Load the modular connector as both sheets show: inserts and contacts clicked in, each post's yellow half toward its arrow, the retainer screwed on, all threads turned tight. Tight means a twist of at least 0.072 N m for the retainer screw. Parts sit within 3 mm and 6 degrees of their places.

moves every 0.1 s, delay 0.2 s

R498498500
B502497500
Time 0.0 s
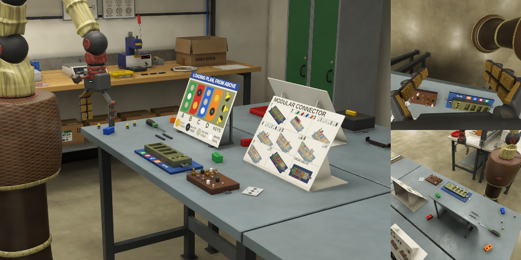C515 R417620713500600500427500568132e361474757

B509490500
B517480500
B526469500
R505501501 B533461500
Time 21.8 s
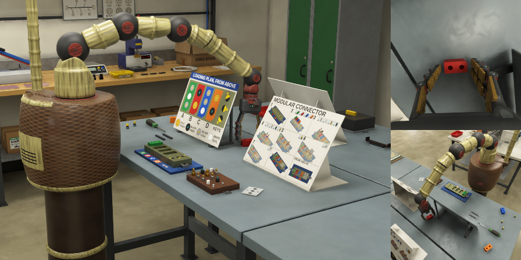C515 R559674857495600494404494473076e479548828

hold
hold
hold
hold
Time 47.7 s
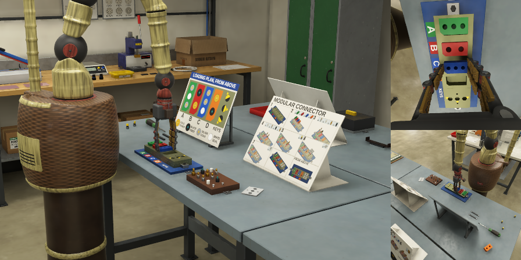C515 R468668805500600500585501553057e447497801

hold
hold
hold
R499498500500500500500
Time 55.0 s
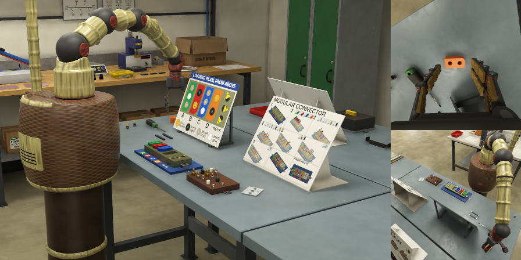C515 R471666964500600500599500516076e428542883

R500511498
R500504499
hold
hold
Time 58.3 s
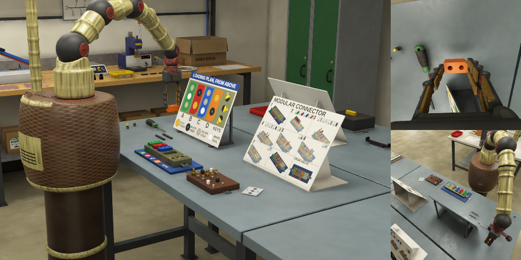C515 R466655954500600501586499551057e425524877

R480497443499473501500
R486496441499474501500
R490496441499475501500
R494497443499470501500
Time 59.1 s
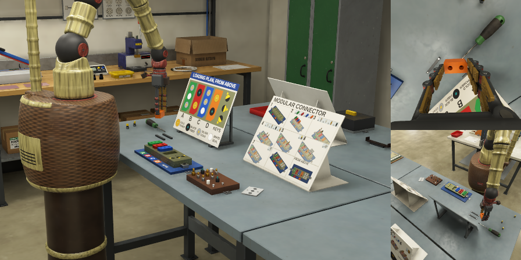C515 R454653909500600501519499598057e421498855

R510496440499465500500
R510497440499466500500
R510497441499466500500
R509497441499466500500
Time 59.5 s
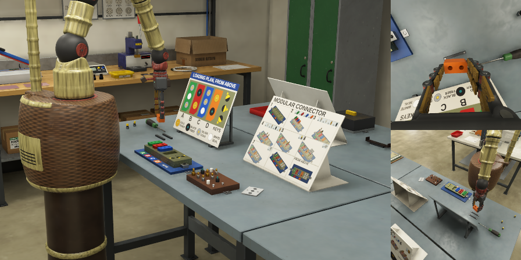C515 R457652885500600501467499594057e424492843

R510496441499466500500
R510497440499467500500
R510497441500467499500
R510497441500468499500
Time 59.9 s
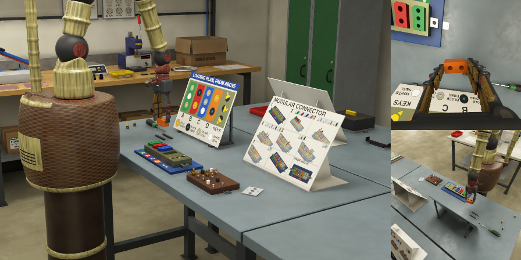C515 R462651861500600501427499568057e427487830

R509497440499469500500
R509497441498469500500
R510496442499470499500
R510496441499471499500
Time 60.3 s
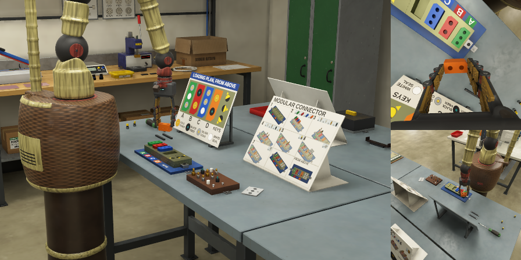C515 R466651837499600501404499528057e431485816

R510497441499472499500
R509498443499472500500
R508500447499472500500
R506514461498476499500
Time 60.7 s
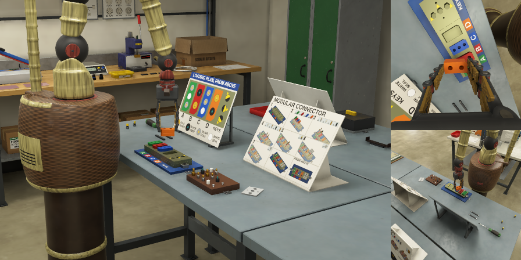C515 R471650813500600502401500486057e433483802

R503528476498481499500
R501529490498487500500
R502519498499493499500
R500508500500497499500
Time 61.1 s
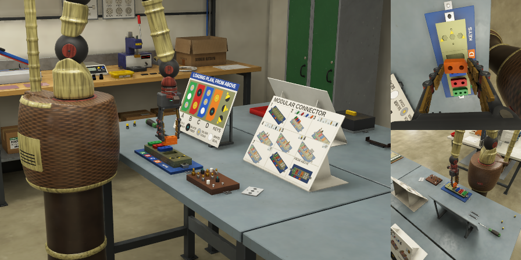C515 R473656796499600501412500453057e439488793

hold
R498498499
hold
hold
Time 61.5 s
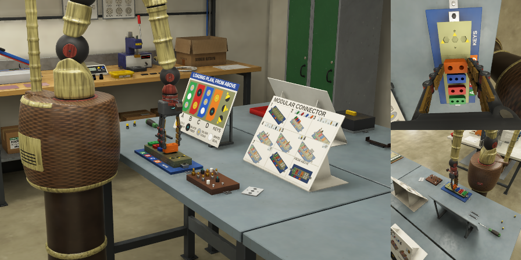C515 R474661795500600500415500447057e443492792

hold
R499498501
R499499502
hold
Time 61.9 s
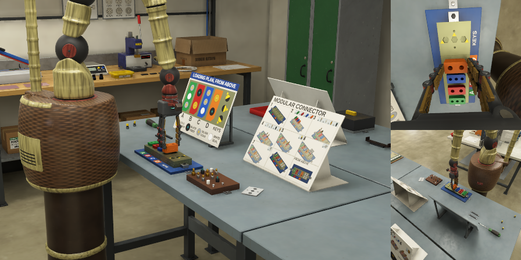C515 R474661795500600500415500447057e444492792

hold
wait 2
R498500500
R498502501
R498503501
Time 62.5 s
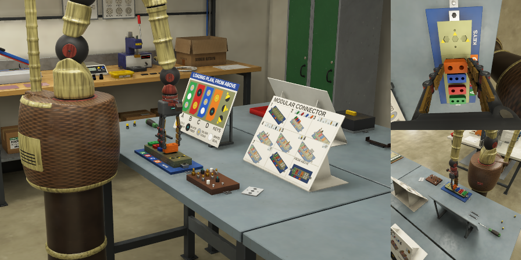C515 R474662796500600500415500447057e444492793

R498503500
R498504499
R499504499
R499503500
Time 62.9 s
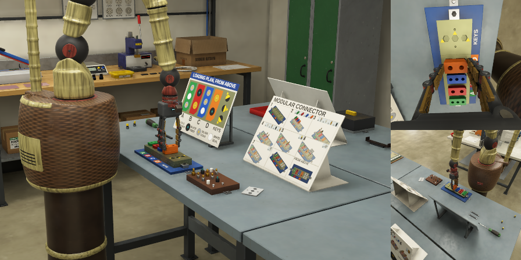C515 R474663796500600500415500447057e445493793

R499503500
R499504500
R499504500
R499504500
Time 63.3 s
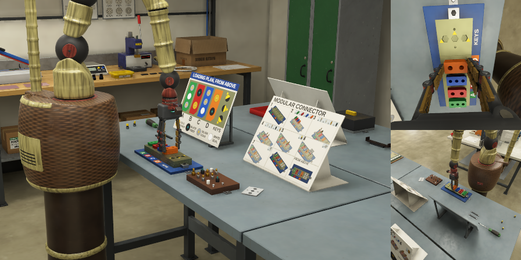C515 R474665796500600500415500447057e446495793

R499504500
R499504500
R499505500
R499507500
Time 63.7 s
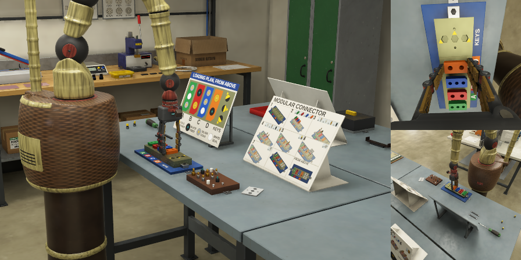C515 R474667796500600500415500447057e448497793

R499508500
R499508500
hold
R500499500
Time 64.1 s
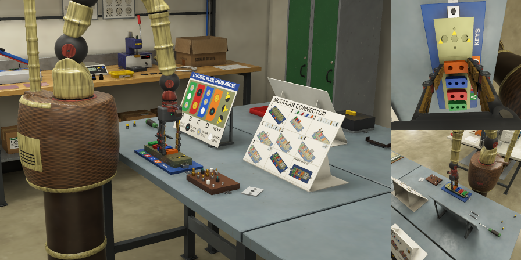C515 R474668796500600500415500447057e448497793

hold
hold
hold
hold
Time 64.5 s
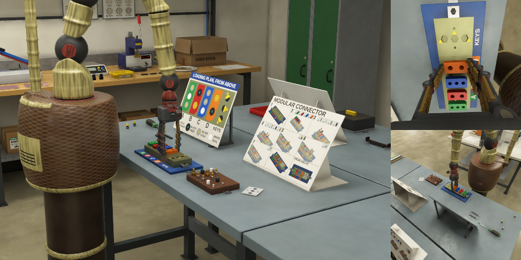C515 R474668796500600500415500447057e448497793

hold
R499498500
hold
hold
hold
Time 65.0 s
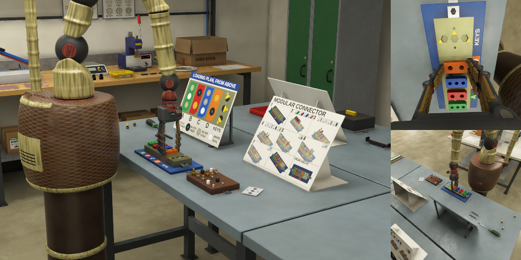C515 R474668796500600500415500447057e448497793

R498498500
hold
hold
hold
R498498500500500500510
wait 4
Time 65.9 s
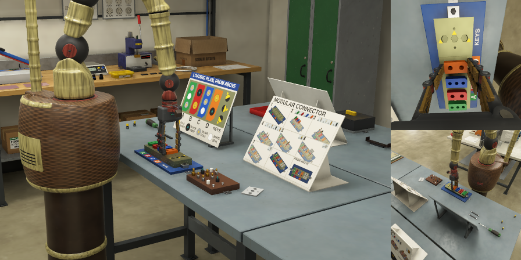C515 R474668796500600500415500447057e448497793

hold
hold
hold
hold
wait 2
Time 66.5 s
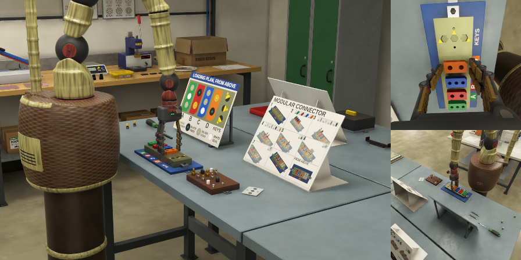C515 R473668796500600500415500447067e447497793

R498498499
hold
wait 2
R499495500
R499489500500500500460
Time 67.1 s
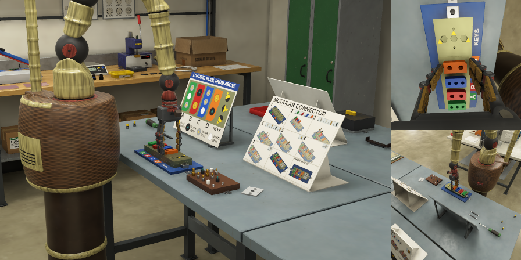C515 R473668795500600500415500447067e447497793

R500481500500500500460
R501476497500500500460
R510474488
R519477478500500500460
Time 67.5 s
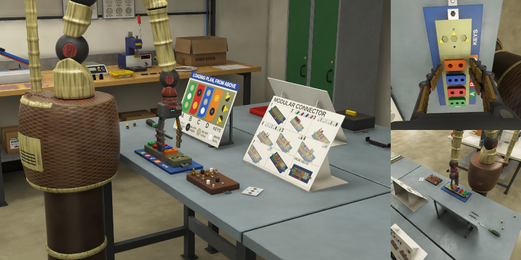C515 R474663795500600500415500447067e445494793

R529488468500500500462
R533500463
R534506461
R534506461
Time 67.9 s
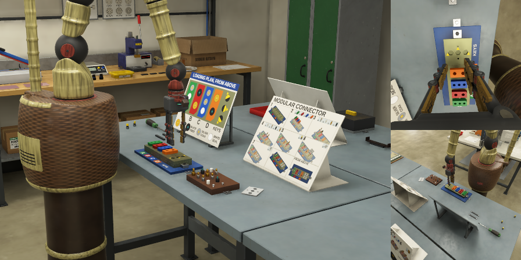C515 R483656786500600501415500447037e442489787

R534506461
R533506462
R534505462
R533505462
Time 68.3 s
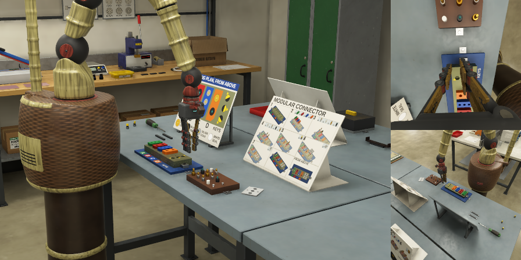C515 R498659770499600501415500447021e450495777

R530505465
R525504470
R518502479
R511500488
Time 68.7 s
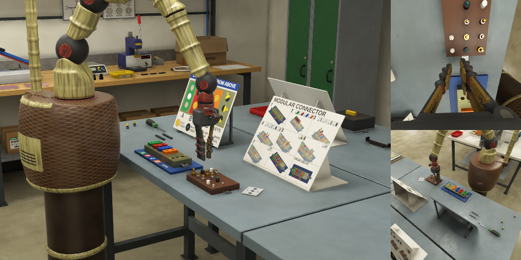C515 R511662755499600501415500448021e456503768

R503500495
hold
hold
R499498500
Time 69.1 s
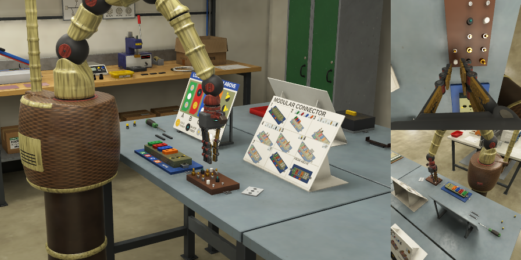C515 R516663750500600500415500447021e459506765

hold
hold
R499503500
R500508500
R500514500
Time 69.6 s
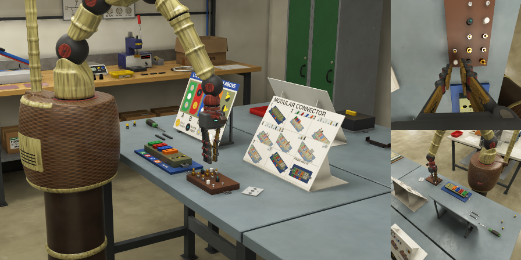C515 R516663750500600500415500447021e459506765

R500517499
R499515499
R498511500
R499504500
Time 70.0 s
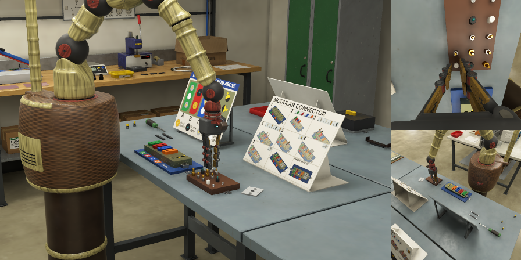C515 R516670750500600500415500447021e461511764

R498501501
hold
hold
R499498500500500500479
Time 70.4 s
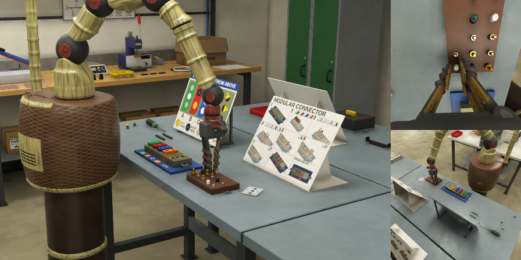C515 R516672750500600500415500447021e463513764

hold
hold
hold
hold
hold
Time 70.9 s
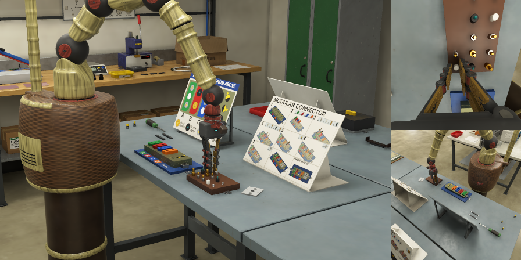C515 R516672750500600500415500447016e463513764

hold
hold
hold
hold
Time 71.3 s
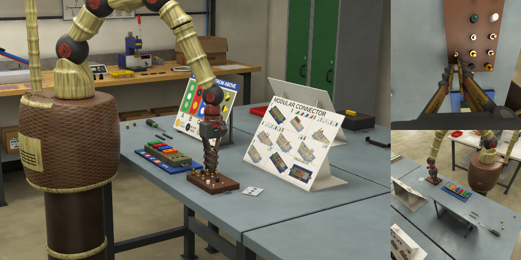C515 R516672750500600500415500447010e463513764

R499494500
R499489500
R499483499
R498478500
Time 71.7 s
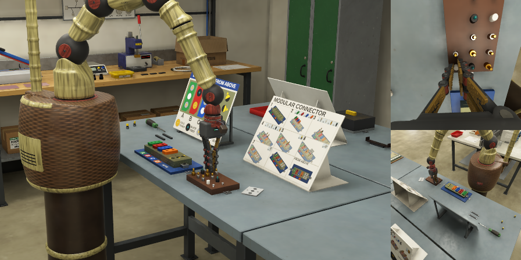C515 R517671750500600500415500447009e463513764

R496468503
R491462509
R482466521
R472477534
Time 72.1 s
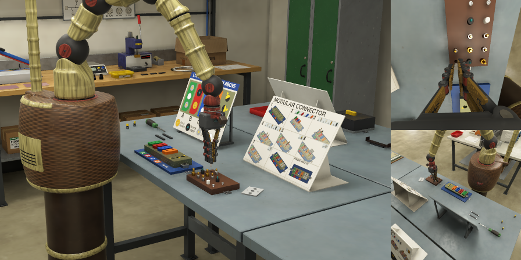C515 R516661751500600500415500448009e459506765

R466487542
R465492544
R464494544
R463495543
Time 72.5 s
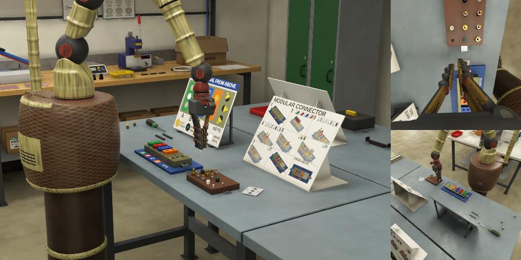C515 R505653765500600500415500448009e451495773

R464495543
R463495544
R464494544
R464494544
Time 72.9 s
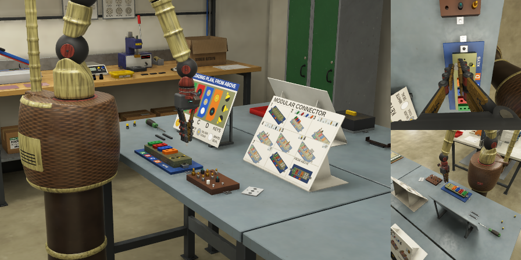C515 R490651783500600499415500448009e443489783

R464495544
R464495544
R464495544
R464494543
